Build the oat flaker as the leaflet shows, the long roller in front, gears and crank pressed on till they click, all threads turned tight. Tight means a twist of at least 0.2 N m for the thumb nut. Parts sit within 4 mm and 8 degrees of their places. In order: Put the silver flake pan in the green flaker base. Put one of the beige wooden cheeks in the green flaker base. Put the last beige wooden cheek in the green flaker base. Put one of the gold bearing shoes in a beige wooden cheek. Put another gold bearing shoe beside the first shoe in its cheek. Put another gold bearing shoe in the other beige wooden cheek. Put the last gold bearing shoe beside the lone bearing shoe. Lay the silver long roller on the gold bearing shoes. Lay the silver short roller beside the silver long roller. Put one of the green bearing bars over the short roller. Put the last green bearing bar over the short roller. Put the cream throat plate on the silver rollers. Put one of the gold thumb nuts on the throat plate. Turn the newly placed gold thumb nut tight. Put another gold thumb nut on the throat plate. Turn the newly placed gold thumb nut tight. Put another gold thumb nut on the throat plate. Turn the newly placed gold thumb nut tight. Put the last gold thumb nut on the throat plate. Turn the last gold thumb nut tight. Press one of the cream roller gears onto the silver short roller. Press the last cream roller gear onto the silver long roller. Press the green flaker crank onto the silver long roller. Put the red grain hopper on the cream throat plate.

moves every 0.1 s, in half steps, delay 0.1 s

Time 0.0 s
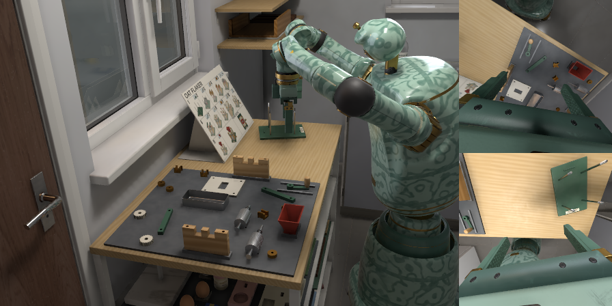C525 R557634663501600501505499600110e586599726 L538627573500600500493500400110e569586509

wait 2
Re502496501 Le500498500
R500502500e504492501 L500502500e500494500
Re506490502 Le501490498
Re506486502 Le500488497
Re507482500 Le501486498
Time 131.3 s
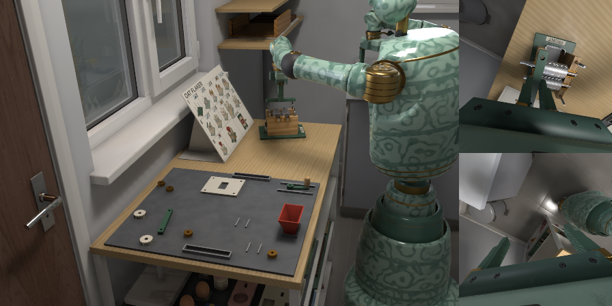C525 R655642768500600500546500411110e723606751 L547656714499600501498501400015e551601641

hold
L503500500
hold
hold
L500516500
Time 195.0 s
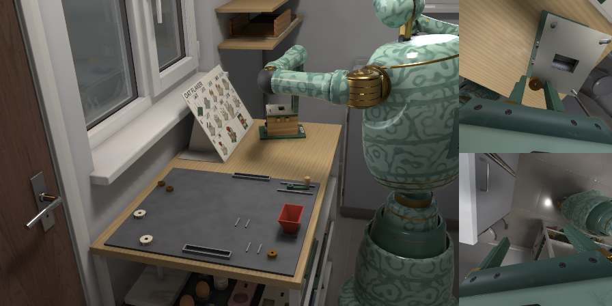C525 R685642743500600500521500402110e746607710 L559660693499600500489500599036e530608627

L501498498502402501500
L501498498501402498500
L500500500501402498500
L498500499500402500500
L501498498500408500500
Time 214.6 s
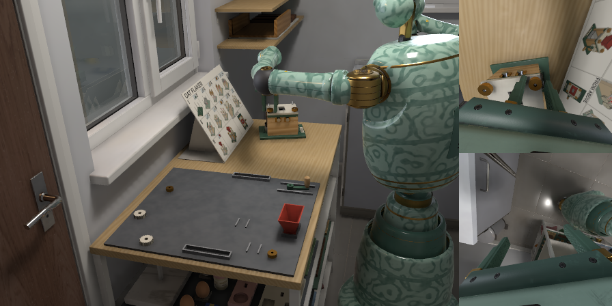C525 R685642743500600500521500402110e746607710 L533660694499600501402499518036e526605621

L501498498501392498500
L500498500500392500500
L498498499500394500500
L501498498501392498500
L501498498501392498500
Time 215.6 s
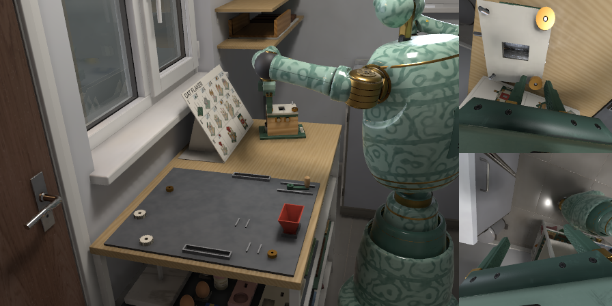C525 R685642743500600500521500402110e746607710 L533660693499600501488501401036e527595622

hold
hold
hold
L501498498500508500500
L501498498500546500500
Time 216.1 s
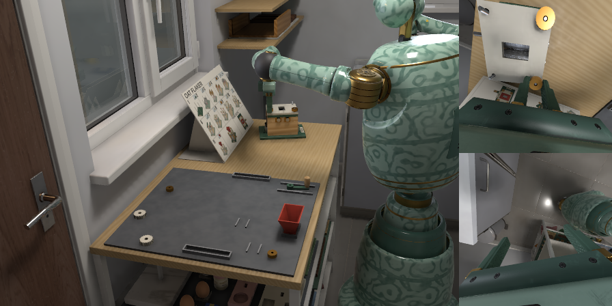C525 R685642743500600500521500402110e746607710 L533660693499600501488501401024e527595622

L501498498500586500500
L501498498500606500500
L501498498500608500500
L501498498500610500500
L501498498499610502500
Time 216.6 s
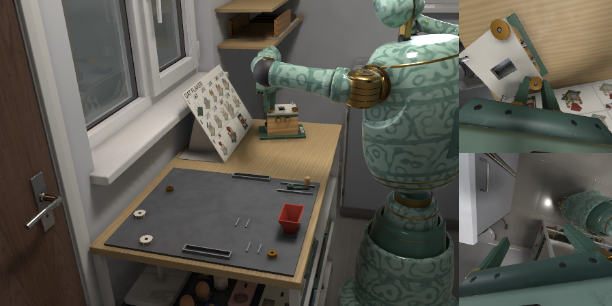C525 R685642743500600500521500402110e746607710 L533660694500600501423501436024e526600621

L500500497499608502500
L500500497499608502500
L500500497499610502500
L500500497500608503500
L498500496502610501500
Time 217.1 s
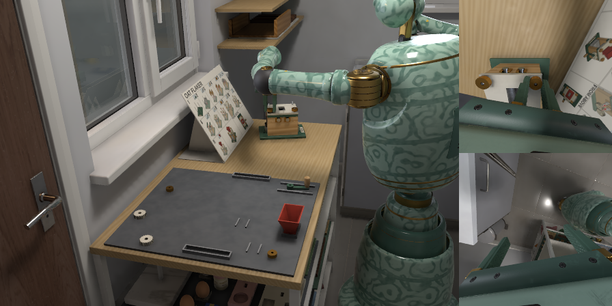C525 R685642743500600500521500402110e746607710 L534660694500600501411500545024e526609621

L498500496502608501500
L497500498500608503500
L497500498500608503500
L497500498500608503500
L496500499500610503500
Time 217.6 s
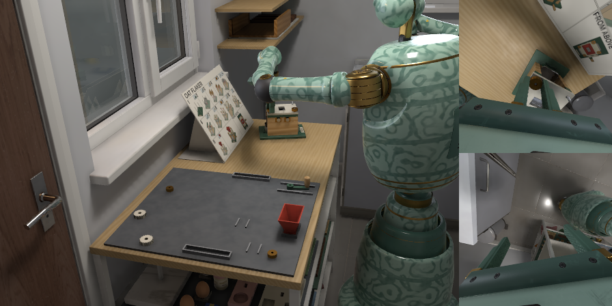C525 R685642743500600500521500402110e746607710 L534660693500600501483499599024e527615621

L497500500502610501500
L497500500502608501500
L497500500502608501500e511532506
L499500502502606501500
L499500502502608501500
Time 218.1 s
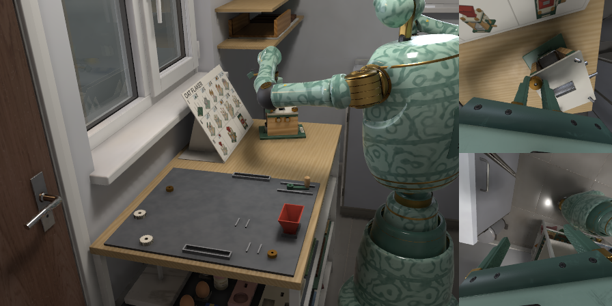C525 R685642743500600500521500402110e746607710 L534660693500600500583500556024e530623623

L499500502502602501512
L500500503502564501500
hold
hold
L501498498500500500500
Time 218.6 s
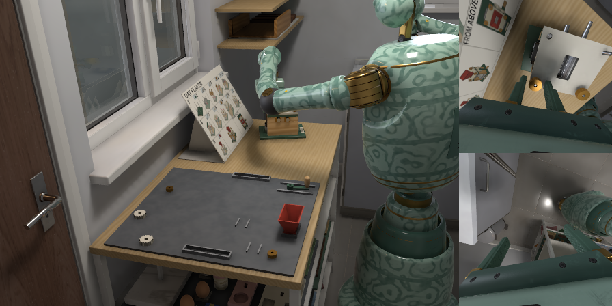C525 R685642743500600500521500402110e746607710 L533660693500600501600500500036e531626624

hold
hold
L500498500500454500500
L500498500501408498500
L500498500503392500500e489480494
L498498499500392500500
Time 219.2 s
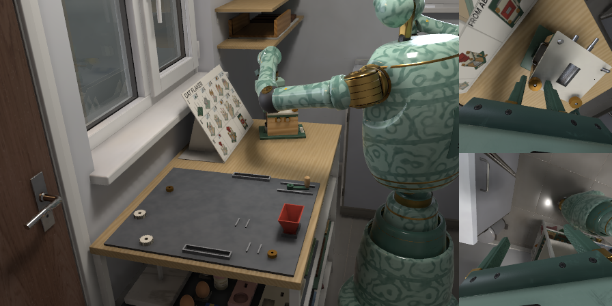C525 R685642743500600500521500402110e746607710 L534660693500600501594500534036e530624623

L501500498500390500500
L501498498500390500500
L500498497501390498500
L500498500501390498500
L500498500500392500500
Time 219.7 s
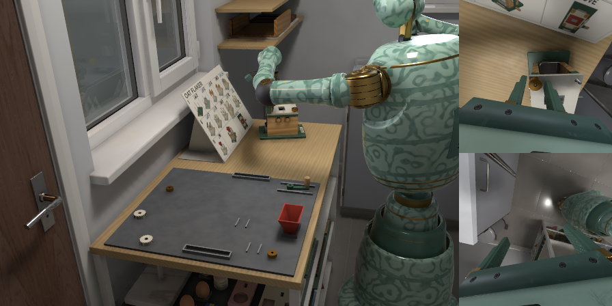C525 R685642743500600500521500402110e746607710 L533660693499600501518499598036e527617621

L500498500498394499500
L501498498501392498500
L500500497501392498500
L498498499501390498500
L500498500500392500500
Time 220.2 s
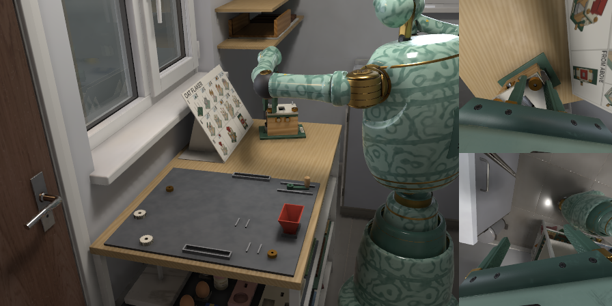C525 R685642743500600500521500402110e746607710 L533660693500600501424499565036e526610621

L501498498500392500500
L501498498501392498500
L500498500501392498500
L500498500500390497500
L500498500500392497500
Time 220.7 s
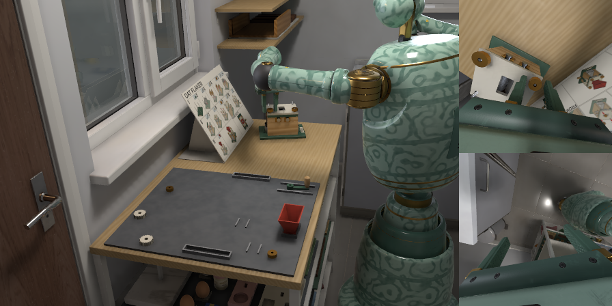C525 R685642743500600500521500402110e746607710 L533660693499600501406500467036e526603621

L501498498500392500500
L500498497500392500500
L498498499501400498500
L500500500500438500500
L501500498500480500500
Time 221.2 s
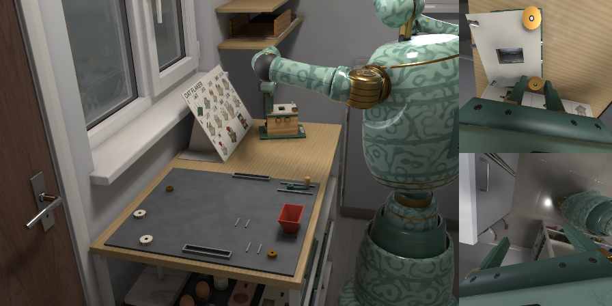C525 R685642743500600500521500402110e746607710 L533660693500600501479501402036e527595622

hold
L500498500500500500464
hold
hold
hold
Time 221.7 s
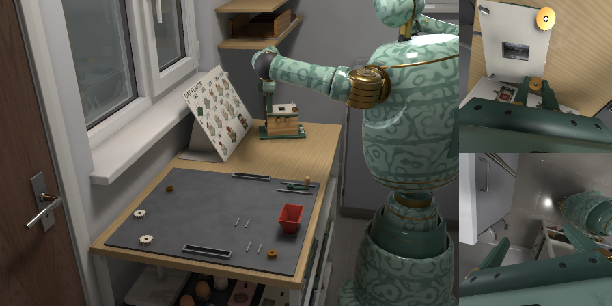C525 R685642743500600500521500402110e746607710 L533660693500600501488501401024e527595622

L500498500502508501500
L501498498500548500500
L501500498500588500500
L501500498500606500500
L501500498500608500500
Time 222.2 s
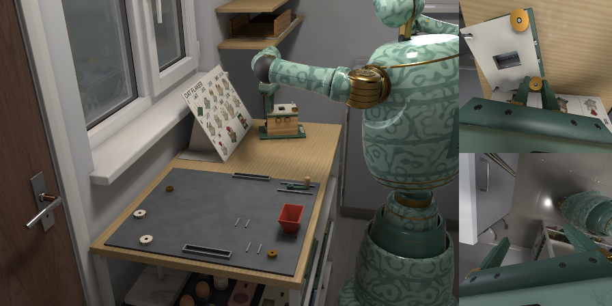C525 R685642743500600500521500402110e746607710 L533660693500600501446501416024e527597621

L501500498500610500500
L501500498500610500500
L500500497500610500500
L500500497499608502500
L500500497500608503500
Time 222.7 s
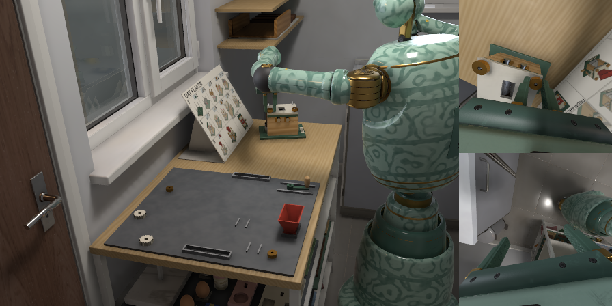C525 R685642743500600500521500402110e746607710 L534660694500600501400500505024e526605621

L500500497502608501500
L500500497499610502500
L498500499499610502500
L500500500500608500500
L500500500500608500500
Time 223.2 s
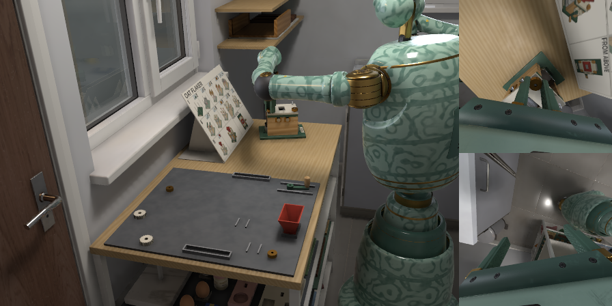C525 R685642743500600500521500402110e746607710 L534660693500600501453499588023e527612621

L500500500502610501500
L500500500502608501500
L500500500502608501500
L500500500502610501500
L500500500502608501500e511532506
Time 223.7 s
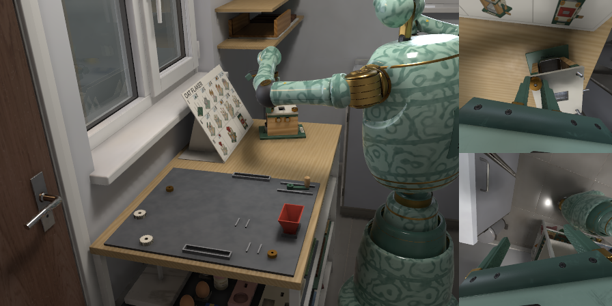C525 R685642743500600500521500402110e746607710 L534660693500600501553499585022e528619622

L500500500502608501500
L500500500502610501500
L500500500502604501514
L500500500500564500500
hold
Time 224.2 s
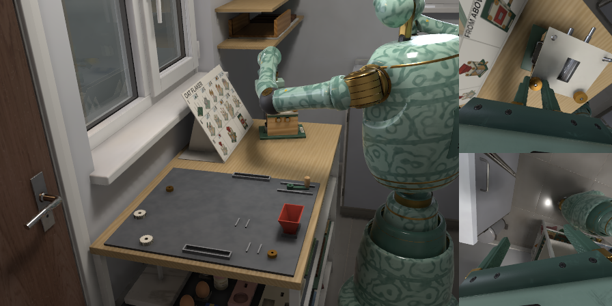C525 R685642743500600500521500402110e746607710 L533660693500600501600500503036e531626623

hold
L503498500502492501500
L501498498500454500500
L500498500500412500500
L500498500500394500500e489480494
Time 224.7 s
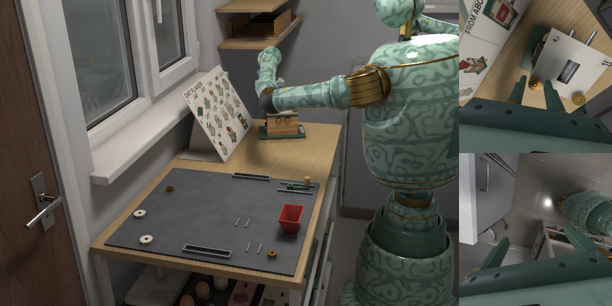C525 R685642743500600500521500402110e746607710 L534660693500600501597500524036e531625623

L500500497501392498500
L501500498501390498500
L500496500500390500500
L500498500500390500500
L500500500500392500500
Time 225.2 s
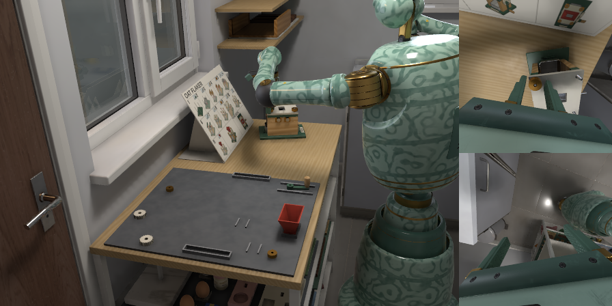C525 R685642743500600500521500402110e746607710 L534660693500600501528499596036e528619622

L501498498501392498500
L500498497501392498500
L498498499500390500500
L500498500500392500500
L501498498501392498500
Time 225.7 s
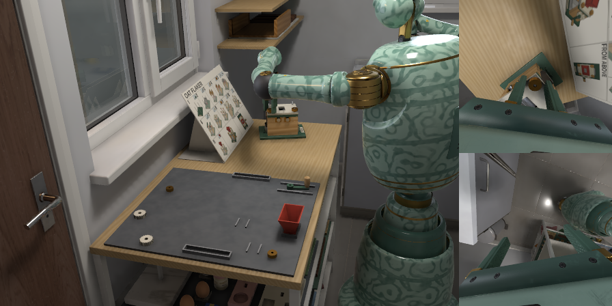C525 R685642743500600500521500402110e746607710 L533660693499600501431498572036e526611621

L501498498501392498500
L500498500501392498500
L500498500500394497500
L500498500500392497500
L500498500500390500500
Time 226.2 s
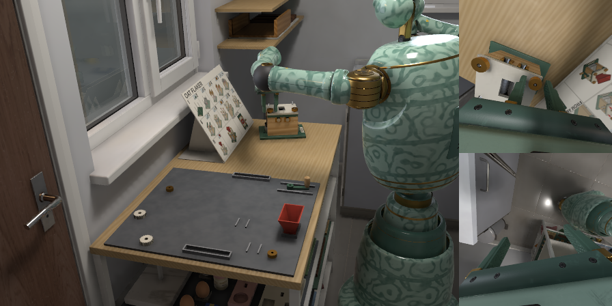C525 R685642743500600500521500402110e746607710 L533660693500600501403500477036e526604621

L500498497500392500500
L500498497501390498500
L501498498501390498500
L500498500500398500500
L500500500500438500500
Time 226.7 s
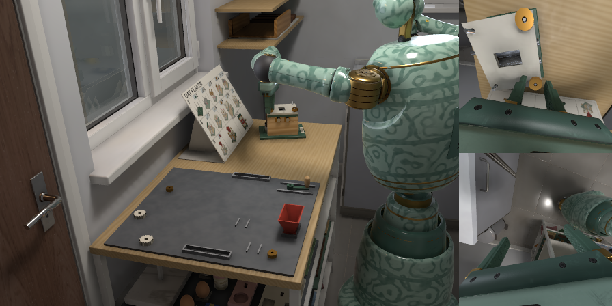C525 R685642743500600500521500402110e746607710 L533660693500600501479501402036e527595622

hold
L500498497500498500500
L500498497500500500464
hold
hold
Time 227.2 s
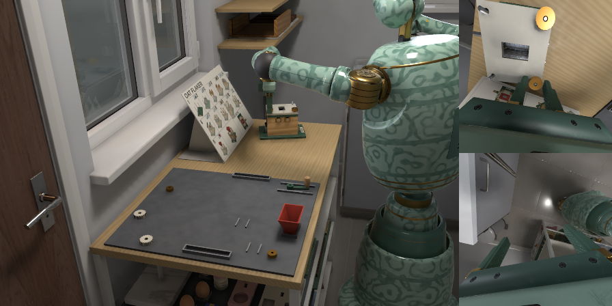C525 R685642743500600500521500402110e746607710 L534660693500600501488501401024e527595622

hold
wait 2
L500500500500546500500
L500500500500594500500
L501500498500608500500
L501500498499608502500
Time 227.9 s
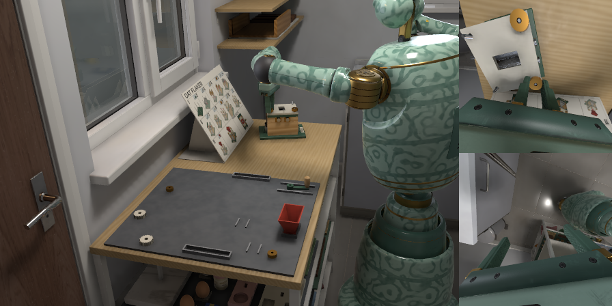C525 R685642743500600500521500402110e746607710 L534660693500600501446501416023e527598621

L501500498499610502500
L501500498500610500500
L500500497500608500500
L500500497500610500500
L500500497500610500500
